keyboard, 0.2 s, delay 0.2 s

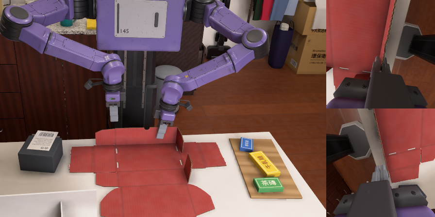R -131 756 1192, 5 100 0, 10 0 -100, 4. L 46 827 1201, -17 99 -3, -16 0 99, 7. Base. Camera 873, 4 51 86, 100 -7 0

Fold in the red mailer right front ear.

R> a6 f20 s12 e4 x4 L> x7
